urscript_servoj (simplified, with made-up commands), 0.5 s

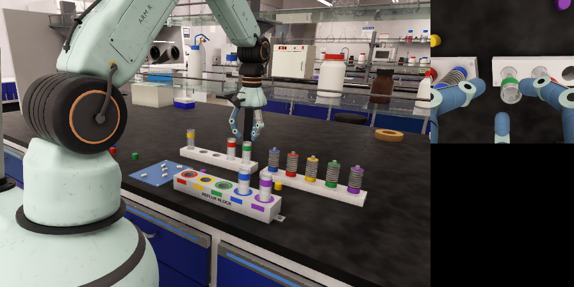R joints 4 26 95 0 51 -63, 504 -39 951, 0 0 -100, 52 86 -1, 42, tips 0 -29 146, 25 14 146, -25 15 146. Torso joints 260. Base. Camera -284 -436 1205, 79 53 -31, 56 -83 2
servoj([0.0733, 0.4518, 1.6518, 0.0085, 0.8900, -1.1056])
rq_move(179)
set_thumb([0.000, -0.029, 0.146])
set_index([0.025, 0.014, 0.146])
set_middle([-0.025, 0.015, 0.146])
set_torso([0.260])
set_base([0.000, 0.000, 0.0000])

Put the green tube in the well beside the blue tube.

servoj([0.0602, 0.5011, 1.5996, 0.0162, 0.8877, -1.0962])
rq_move(180)
set_middle([-0.025, 0.014, 0.146])
